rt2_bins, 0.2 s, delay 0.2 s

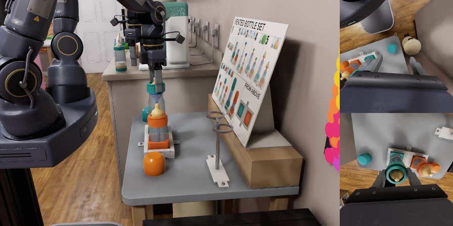R 394 27 183, 1 -1 -100, 31 -95 1, 57. L 325 220 232, 0 0 -100, 34 94 0, 77. Base. Camera 440 -873 432, 0 93 -36, 100 -1 -3

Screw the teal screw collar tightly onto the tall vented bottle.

0 127 128 127 128 128 155 145 128 128 128 128 128 128 76 128 128 128
